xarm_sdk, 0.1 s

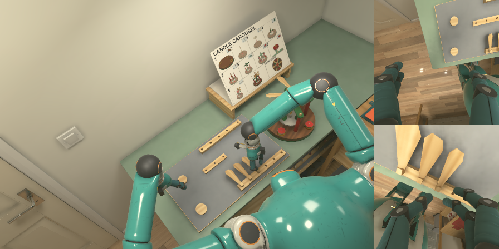R 322 8 95, -20 -8 -98, 70 -70 -9, 29, tips 0 -16 146, 12 41 146, -12 19 147. L 270 418 314, 1 1 -100, 0 -100 -1, 126, tips 0 75 145, 12 -74 147, -12 -74 147. Base. Camera -156 355 1286, 57 -10 -82, -37 -92 -14
right.set_servo_cartesian([321.7, 8.4, 95.2, -174.9, 11.1, 46.0])
right.set_gripper_position(194)
right.move_thumb(0.0, -15.9, 145.7)
right.move_index(11.5, 40.8, 146.4)
right.move_middle(-11.5, 19.3, 146.7)
left.set_servo_cartesian([270.3, 418.4, 313.8, -179.6, -0.4, 0.0])
left.set_gripper_position(850)
left.move_thumb(0.0, 75.1, 145.4)
left.move_index(11.5, -74.0, 146.6)
left.move_middle(-11.5, -74.0, 146.6)
base.move(0.0, 0.0, 0.0)

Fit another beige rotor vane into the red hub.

right.set_servo_cartesian([321.6, 7.6, 77.0, -174.9, 10.7, 46.1])
right.set_gripper_position(195)
right.move_thumb(0.0, -16.6, 145.7)
right.move_middle(-11.5, 19.6, 146.8)
left.set_servo_cartesian([270.1, 418.2, 314.1, -179.6, -0.4, 0.0])
base.move(0.0, 0.1, 0.0)
